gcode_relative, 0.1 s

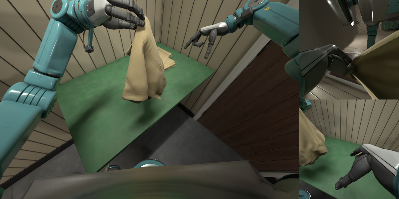R 600 -261 293, -35 45 -82, 80 60 0, 72, tips 15 -12 123, 15 105 123, 6 44 74. L 479 1 451, 11 -95 -29, 71 28 -65, 1, tips 20 -37 124, 22 -55 126, 4 -51 126. Base. Head -4 54. Camera 141 -5 551, 58 -4 -81, -7 -100 0

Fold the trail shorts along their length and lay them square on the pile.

T1 G91 G1 X0.0 Y0.0 Z0.0 A0.0 B0.0 C0.0 S71.3
T2 G91 G1 X0.0 Y0.0 Z0.0 A0.0 B0.0 C0.0 S0.0
